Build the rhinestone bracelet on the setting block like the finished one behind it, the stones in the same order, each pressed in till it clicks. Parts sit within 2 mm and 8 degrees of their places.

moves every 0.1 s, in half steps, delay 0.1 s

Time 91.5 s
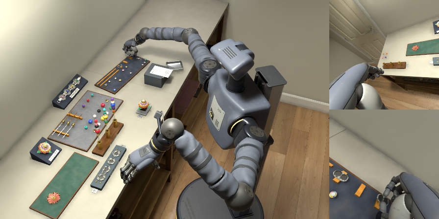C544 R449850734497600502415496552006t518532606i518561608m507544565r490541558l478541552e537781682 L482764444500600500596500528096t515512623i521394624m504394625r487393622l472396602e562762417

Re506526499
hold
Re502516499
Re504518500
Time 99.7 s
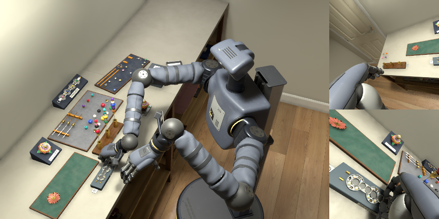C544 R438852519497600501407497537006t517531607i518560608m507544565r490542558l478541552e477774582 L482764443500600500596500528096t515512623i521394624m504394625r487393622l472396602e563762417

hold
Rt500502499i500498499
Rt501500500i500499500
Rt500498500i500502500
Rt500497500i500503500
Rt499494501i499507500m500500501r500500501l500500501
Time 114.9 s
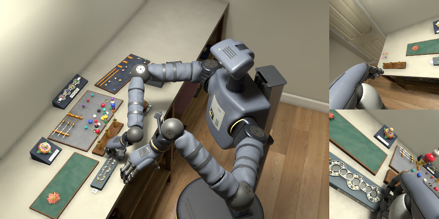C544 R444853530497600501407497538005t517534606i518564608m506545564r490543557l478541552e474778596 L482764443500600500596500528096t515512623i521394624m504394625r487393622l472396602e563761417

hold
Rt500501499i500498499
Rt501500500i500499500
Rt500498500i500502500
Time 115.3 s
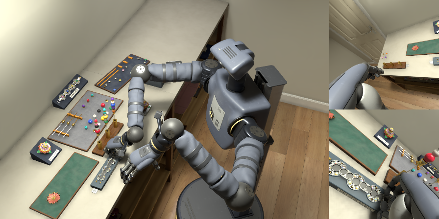C544 R444853530497600501407497538005t517534606i518564608m506545564r490543557l478541552e474778596 L482764443500600500596500528096t515512623i521394624m504394625r487393622l472396602e563761417

Rt500497502i500503500
Rt499495501i499504500m500500502r500499501l500500501
Rt500495500i500502500m500499505r500498503l500500503
Rm500500506r500497504l500499503
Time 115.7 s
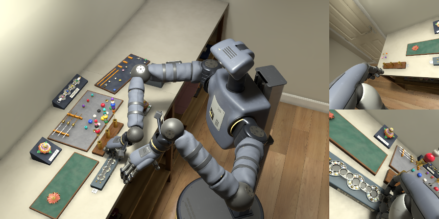C544 R444852530497600501407497538010t517530607i517567608m506545566r490542558l478541553e474778596 L482764443500600500596500528096t515512623i521394624m504394625r487393622l472396602e563761417

Rm500500506r500499506l500500503
R500496500m500500504l500500502
R500490500t500499500m500499503r500501503
R500482500r500500502l500500502
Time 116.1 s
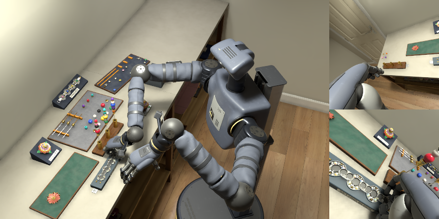C544 R444852530497600501407497538013t517528606i518567608m506544573r490540564l478540557e474778596 L482764443500600500596500528096t515512623i521394624m504394625r487393622l472396602e563761417

R500476500
R500480500l501499502
R501490502
hold
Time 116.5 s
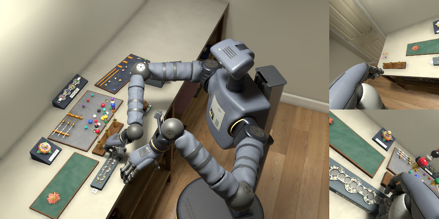C544 R443848530497600501407497538013t517527606i518567608m506543574r490540566l479540559e474776597 L482764443500600500596500528096t515512623i521394624m504394625r487393622l472396602e563761417

hold
hold
R504484503t501501500i500499500
R510466511t500503499i500497499m500500498r500501499l500500499e502472513
R522450527501502502500t500501500i500499500m500501500r500500501l500499500
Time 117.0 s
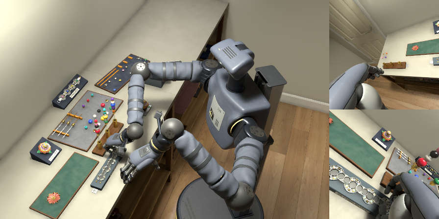C544 R444847531497600501407497538013t517527606i518567608m506543574r490540566l479539559e474775597 L482764443500600500596500528096t515512623i521394624m504394625r487393622l472396602e563761417

R535440545500504500500t500503499i500497499m500500499r500500499l500500499
R544438563500506500500t500499500i500500501m500500501r500500501l500500501
R548444576502506499500t500502499i500497499m500500499r500500499l500500499
R548452585502508499500t500499500i500499500m500500501r500500501l500500501e515468582
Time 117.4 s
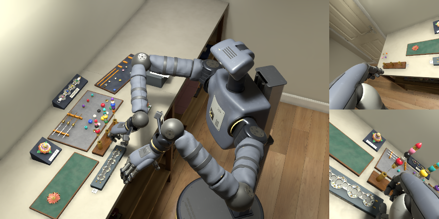C544 R451834540496600501408496540009t517530605i518564607m507543573r490540565l479539559e475767607 L482764443500600500596500528096t515512623i521394624m504394625r487393622l472396602e563761417

R545460592499508498500t500502500i500497499m500500499r500500499l500500499e522472583
R536470596499508498500t500500501i500501501m500500502r500500501l500500501
R528478602502508499500
R514486607502508499500
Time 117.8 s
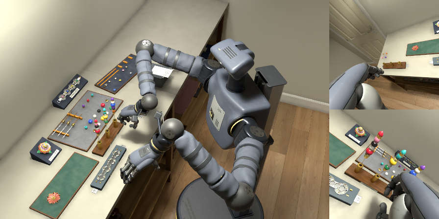C544 R460825559496600501411496545007t517530606i518563607m507543573r490540565l478539559e480762626 L482764443500600500596500528096t515512623i521394624m504394625r487393622l472396602e563761417

R504496609502508499500e550506602
R493502608502508499500e558512601
R486506607502508499500e564520595
R478508606500508500500e571526590
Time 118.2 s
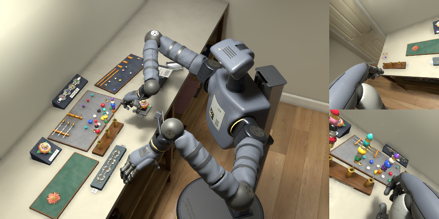C544 R461824583497600502414496550009t517530606i518564608m507543575r490540566l478539560e491763648 L482764444500600500596500528096t515512623i521394624m504394625r487393622l472396602e563761417

R475508604500508500500
R472506603500508500500
R473504604500508500500
R474500606503510501500
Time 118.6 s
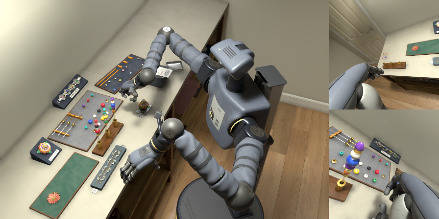C544 R456825606497600502417497555009t517530606i518564608m507543575r490540566l478539560e507770667 L482764444500600500596500528096t515512623i521394624m504394625r487393622l472396602e563761417

R476494605503508501500
R478488604500508500500
R479486604500508500500
R482488604501508502500
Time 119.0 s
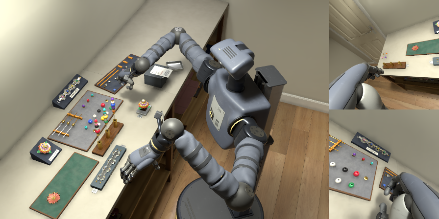C544 R450824629498600502420497560009t517530606i518564608m507543575r490540566l478539560e522777677 L482764444500600500596500528096t515512623i521394624m504394625r487393622l472396602e563761417

R485490605501508502500
R486496607500508500500
R486502607500506500500
R486514605501506502500e535522507
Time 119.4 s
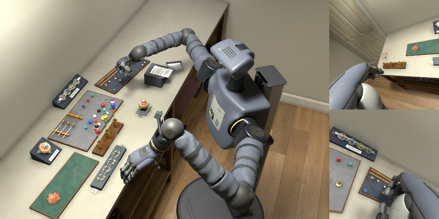C544 R447822652498600502424497565009t517530606i518564608m507543575r490540566l478539560e534781681 L482764444500600500596500528096t515512623i521394624m504394625r487393622l472396602e563761417

R486524603501506502500e529522504
R487534600501506502500
R487540597501506502500
R490552594502506499500
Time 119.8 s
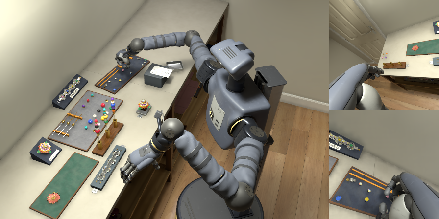C544 R443827675497600502427497568009t517530606i518564608m507543575r490540566l478539560e540785682 L482764444500600500596500528096t515512623i521394624m504394625r487393622l472396602e563761417

R489556588502506499500
R489562577501504502500
R490560561501504502500
R494550538
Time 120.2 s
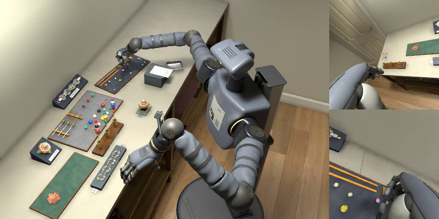C544 R441839695498600503429497571009t517530606i518564608m507543575r490540566l478539560e540785682 L482764444500600500596500528096t515512623i521394624m504394625r487393622l472396602e563762417

R498536519
R498520505
R500506500
hold
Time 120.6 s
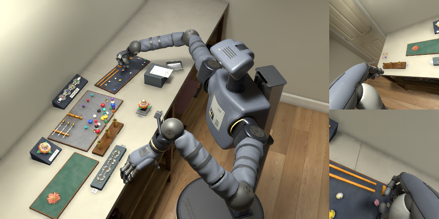C544 R440848701498600503430496572009t517530606i518564608m507543575r490540566l478539560e538784682 L482764444500600500596500528096t515512623i521394624m504394625r487393622l472396602e563762417

hold
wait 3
R501500497
hold
hold
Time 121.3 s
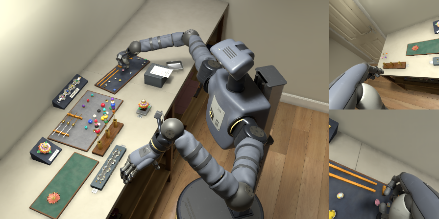C544 R440848700498600503430496572009t517530606i518564608m507543575r490540566l478539560e538784682 L482764444500600500596500528096t515512623i521394624m504394625r487393622l472396602e563762417

hold
R500510500
R500522500
R498526501498500501500
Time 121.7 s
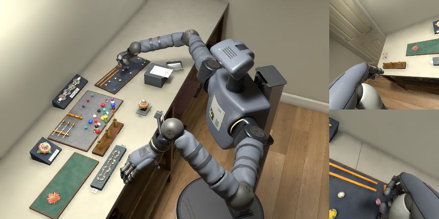C544 R441849700498600503430496572009t517530606i518564608m507543575r490540566l478539560e538784682 L482764444500600500596500528096t515512623i521394624m504394625r487393622l472396602e563761417

R500524500
R500520500500500500500
R500514500
hold
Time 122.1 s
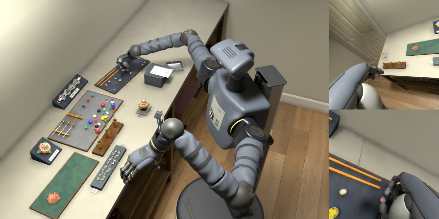C544 R440854700498600502430497572009t517530606i518564608m507543575r490540566l478539560e537783682 L482764444500600500596500528096t515512623i521394624m504394625r487393622l472396602e563762417

hold
hold
Rt500505500i500495500
hold
Ri500495500
